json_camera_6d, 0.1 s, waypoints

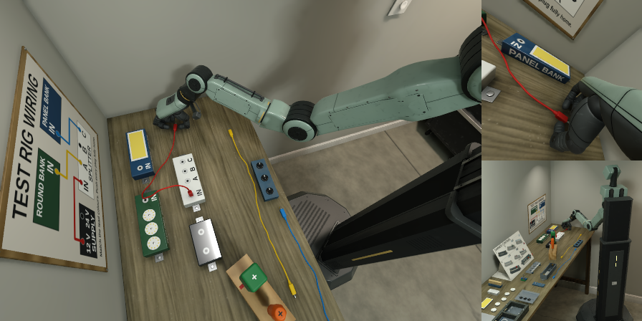R -262 -129 906, -5 46 89, -100 1 -6, 19, tips 22 30 129, 23 82 131, 8 53 84, -13 50 74. Base. Camera 738, 5 -49 -87
{"arm": {"position": [-0.262, -0.129, 0.906], "rotation": [0.040, 0.887, -0.460, -0.998, 0.012, -0.063], "gripper": 0.019, "thumb": [0.022, 0.030, 0.129], "index": [0.023, 0.082, 0.131], "middle": [0.008, 0.053, 0.084], "ring": [-0.013, 0.050, 0.074]}, "base": [0.000, 0.000, 0.000]}

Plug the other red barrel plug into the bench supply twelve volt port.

{"arm": {"position": [-0.262, -0.131, 0.902], "rotation": [0.040, 0.892, -0.450, -0.998, 0.015, -0.058], "gripper": 0.018, "thumb": [0.022, 0.031, 0.129], "index": [0.023, 0.082, 0.131], "middle": [0.008, 0.052, 0.090], "ring": [-0.013, 0.048, 0.079]}, "base": [0.000, 0.000, -0.001]}
